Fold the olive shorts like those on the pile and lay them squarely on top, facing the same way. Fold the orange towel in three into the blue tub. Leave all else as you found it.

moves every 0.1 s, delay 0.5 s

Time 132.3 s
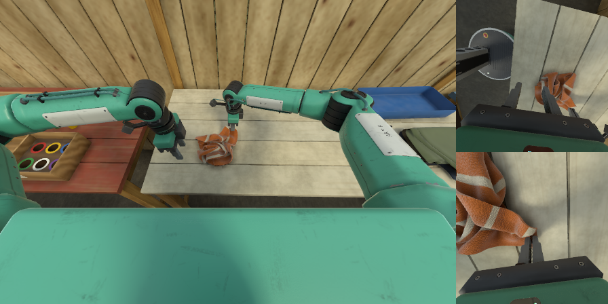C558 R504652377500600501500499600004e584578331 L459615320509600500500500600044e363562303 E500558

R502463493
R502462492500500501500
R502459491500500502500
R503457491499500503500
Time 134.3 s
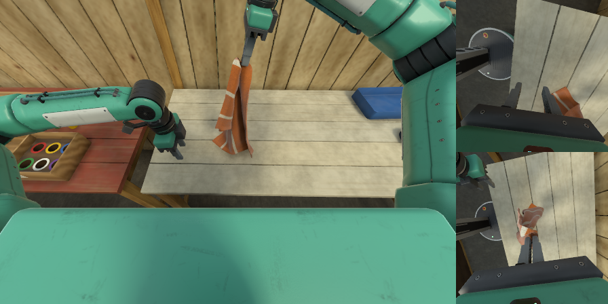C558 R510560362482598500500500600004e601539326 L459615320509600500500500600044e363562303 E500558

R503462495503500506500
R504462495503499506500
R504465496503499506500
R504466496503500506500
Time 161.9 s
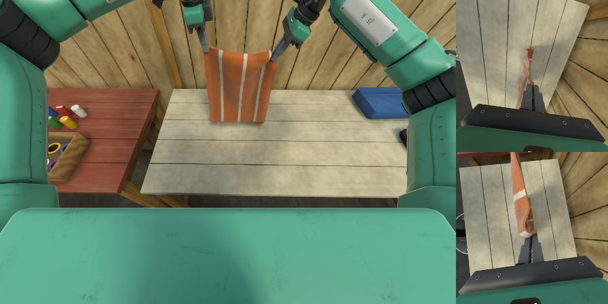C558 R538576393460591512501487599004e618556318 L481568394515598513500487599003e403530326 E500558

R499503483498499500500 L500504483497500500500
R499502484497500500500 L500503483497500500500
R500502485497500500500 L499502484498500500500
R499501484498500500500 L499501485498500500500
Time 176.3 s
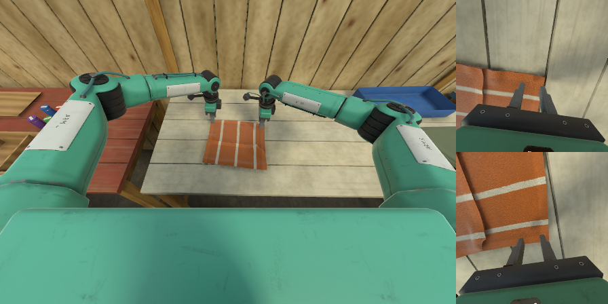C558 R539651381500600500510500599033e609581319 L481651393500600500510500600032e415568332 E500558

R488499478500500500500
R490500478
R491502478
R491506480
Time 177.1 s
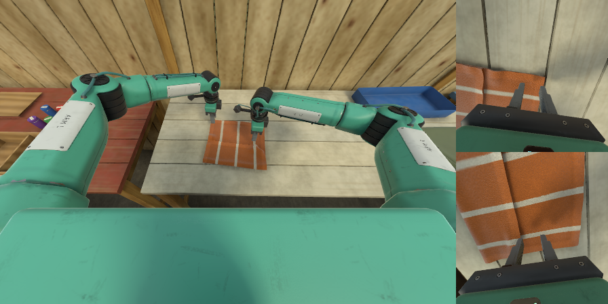C558 R529651362500600500511500599036e611582318 L481651393500600500510500600032e415568332 E500558

R500507499
R500506499
R500505499
R500503499
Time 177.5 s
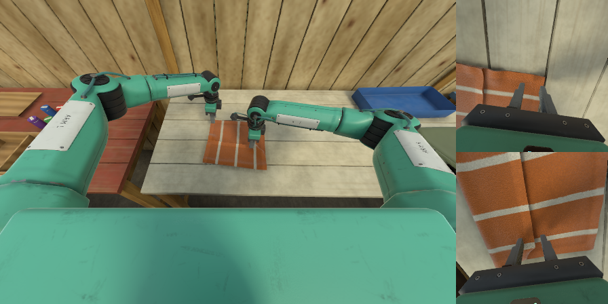C558 R526654355500600500511500599036e611585317 L481651393500600500510500600032e415568333 E500558

hold
hold
hold
hold
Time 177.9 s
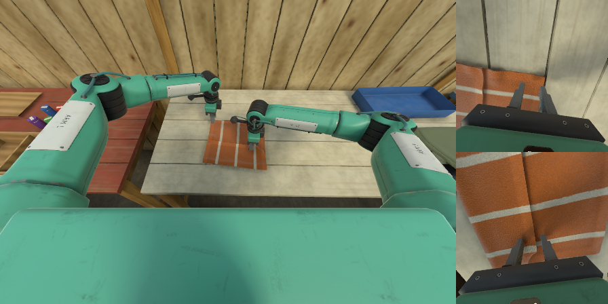C558 R526658354500600500511500599036e611587317 L481651393500600500510500600032e415568333 E500558

R500500499
R500501499
R500502499
R499502499
R499502499
hold
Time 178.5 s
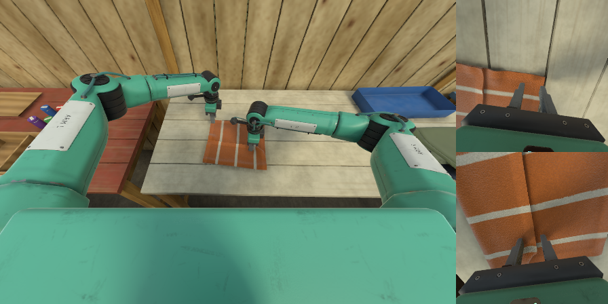C558 R526659354500600500511500599036e611587317 L481651393500600500510500600032e415568333 E500558

R500501499
hold
hold
R500501499
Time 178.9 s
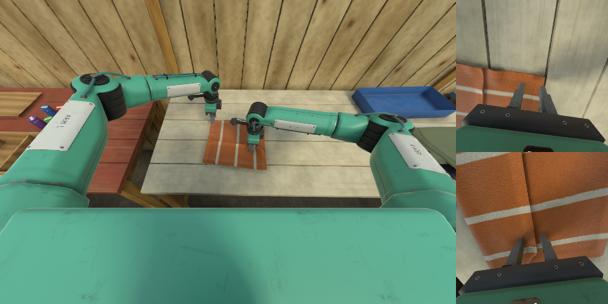C558 R526660354500600500511500599036e610588317 L481651393500600500510500600032e415568333 E500558

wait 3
R500501499500500500494
R499501497
R499501496501500500493
R500501496
R500501496500500500494
R500501495
R500501495500500500494
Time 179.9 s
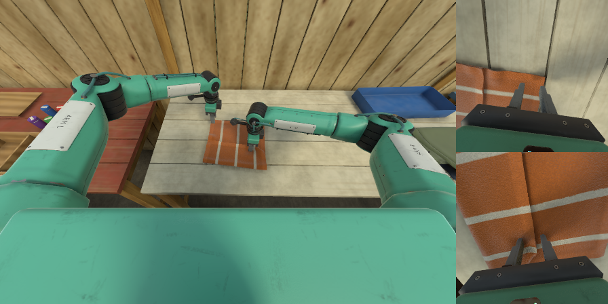C558 R526660354500600500511500599030e610588317 L481651393500600500510500600032e415568333 E500558

R499502495
R499501496500500500496
R499501495
hold
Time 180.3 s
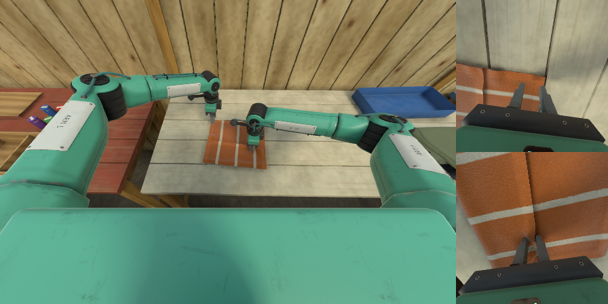C558 R526660353500600500510500599017e611588317 L481651393500600500510500600032e415568333 E500558

R500501497
hold
hold
hold
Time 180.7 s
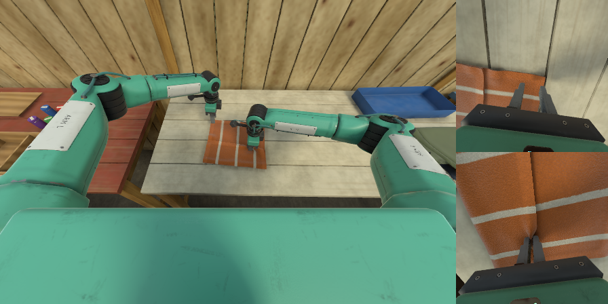C558 R526660352500600500510500599006e611588316 L481651393500600500510500600032e415568333 E500558

hold
hold
hold
R500502498
hold
R500501498
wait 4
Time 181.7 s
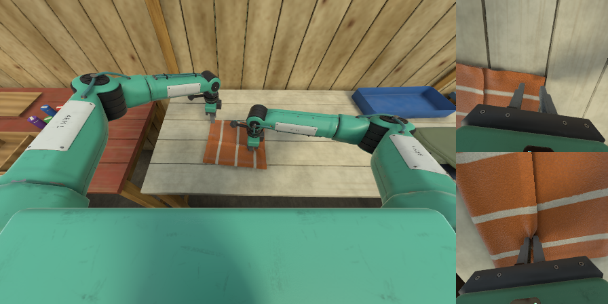C558 R526660351500600500510500599006e611588316 L481651393500600500510500600032e415568333 E500558

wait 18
R500502498
hold
R500501498
hold
hold
hold
hold
hold
hold
hold
hold
hold
hold
hold
hold
hold
hold
hold
hold
hold
R500502498
hold
hold
R500497498
R500493497
R500489498
R499486498500500499495
R499485498
R500485499500500500500
R500487499
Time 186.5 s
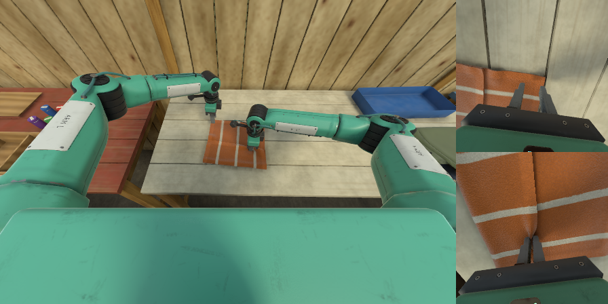C558 R526659351500600500510500599006e611588316 L481651393500600500510500600032e415568333 E500558

R500490498
R500494499
hold
hold
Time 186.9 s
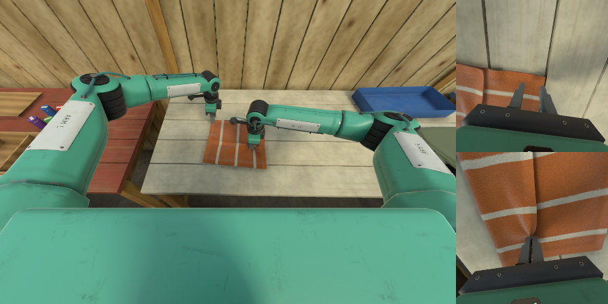C558 R525654350501600500510500599003e612586317 L481651393500600500510500600032e415568333 E500558

hold
R500498500500500500522
R500497501500500501540
R499496502500500501538
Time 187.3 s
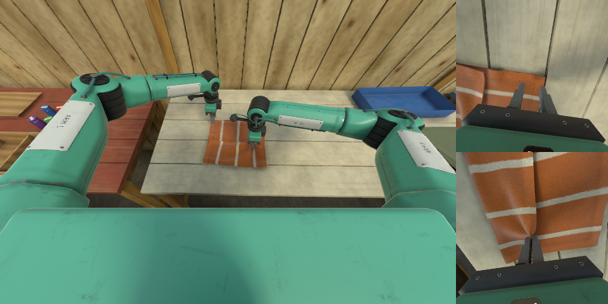C558 R526650350500600500510500599003e612584317 L481651393500600500510500600032e415568333 E500558

R500495503500500500522
R501493505
R503493508500500500496
R506495514
R510496520500500500493
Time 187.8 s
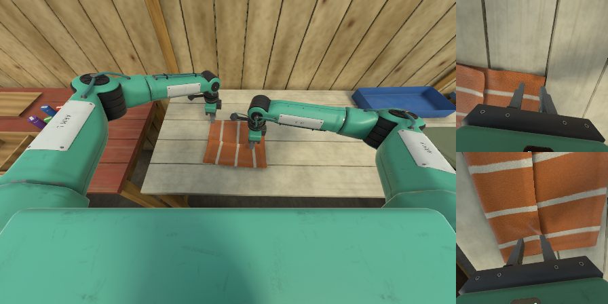C558 R526650351500600500510500599044e613584317 L481651393500600500510500600032e415568333 E500558

R514499526
R517501530500500500495
R519503533
R519504534501500500493
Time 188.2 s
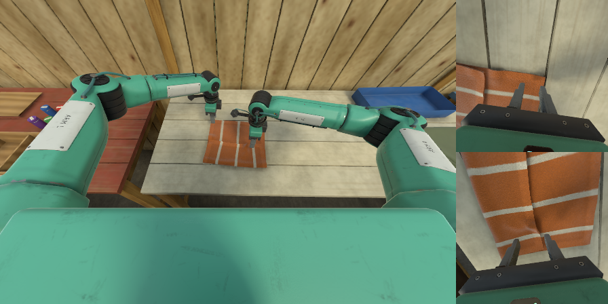C558 R527647354500600500510500599051e613582317 L481651393500600500510500600032e415568333 E500558

R518505532
R516505529
R512505525
R508505520
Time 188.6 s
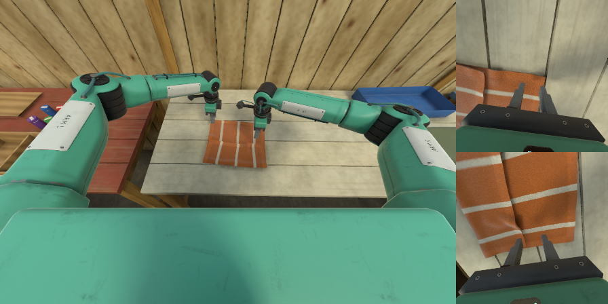C558 R533648367500600499510501599040e613581318 L481651393500600500510500600032e415568333 E500558

R505503512
R502500504
R500499501
hold
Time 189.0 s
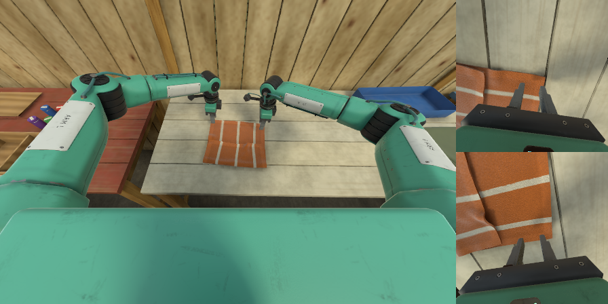C558 R541651381499600500510500599033e611581319 L481651393500600500510500600032e415568332 E500558

hold
hold
R499504498 L500504500
R500509498 L500509502
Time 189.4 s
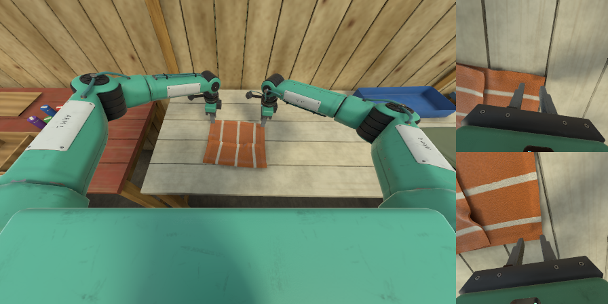C558 R543652386500600500510500599033e609581320 L481651393500600500510500600032e415568332 E500558

R500511499 L499510502
R500511499 L499510502
R500511498499500499500 L500510502500501500500
R500509499 L500509502
R499505499 L500505501
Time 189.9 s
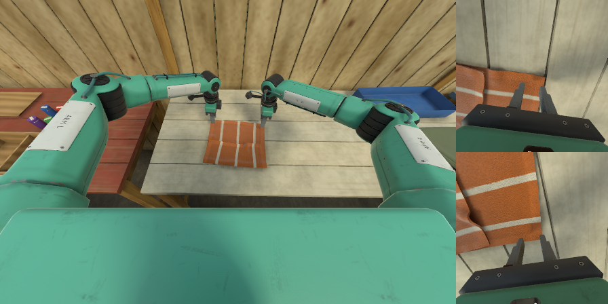C558 R543653386500600500510500599033e608581320 L481652393500600500510500600032e416569333 E500558

hold
hold
hold
hold
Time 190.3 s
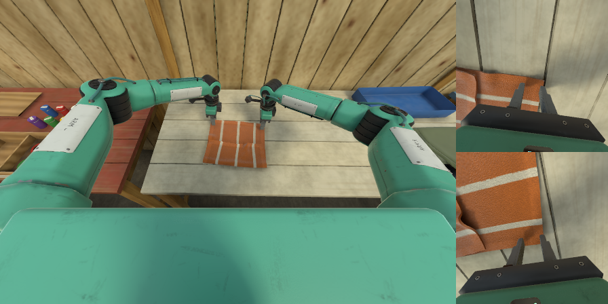C558 R543658386500600499510500599033e607584320 L481657395500600500510500599032e418572332 E500558

R500500500 L499500499
R500502499 L499502499
R500503499 L500503498
R500503499501500500497 L500503498
R500503499501500500508 L500503498
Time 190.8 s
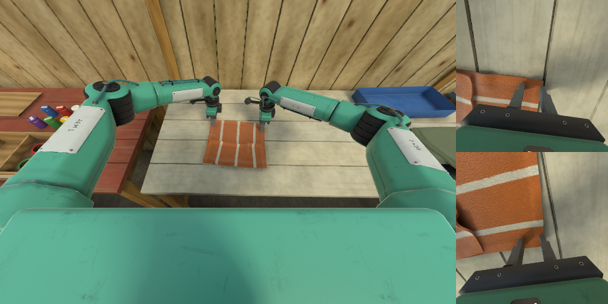C558 R543660386500600499510501599033e607585320 L481659395500600500510500599032e419573332 E500558

R500504499
L500503499
hold
hold
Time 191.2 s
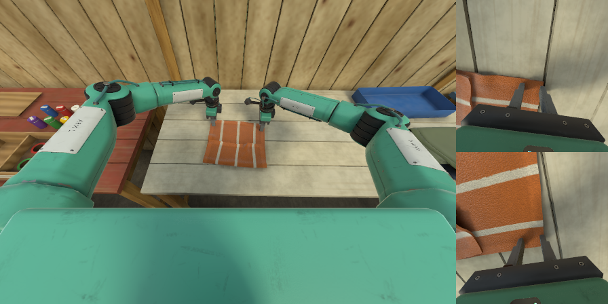C558 R543661386500600499510501599033e606585320 L481660395500600500510500599032e419574332 E500558

L500504499
hold
hold
L499503499
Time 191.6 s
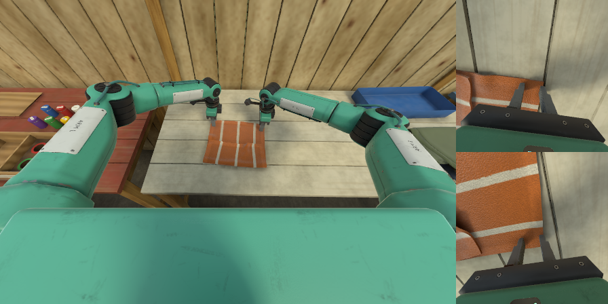C558 R543661387500600500510500599031e606585320 L481660396500600500510500599032e419574333 E500558

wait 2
R500503498499500500494 L500503498500500500494
R500503497 L500503497
R500503496500500500494 L499503496500500500494
R500503495 L499503495
R500504495500500499494 L499503495500500500493
R500503495 L499503495
R500503495500500500495 L499503496500500500494
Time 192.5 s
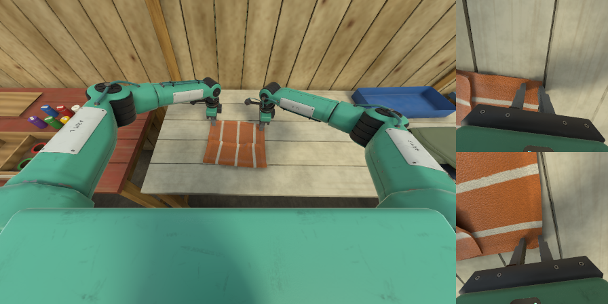C558 R543661387500600500510500599026e606585320 L481660396500600500510500599026e419574333 E500558

R500504495 L499503496
R500504496499499500495 L499504496500500500495
R500503496 L499503496500500500495
hold
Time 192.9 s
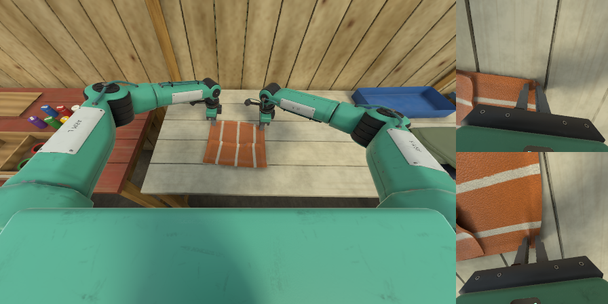C558 R543661386500600500510500599014e607585320 L481660395500600500511500599015e418574333 E500558

hold
R500504497
hold
hold
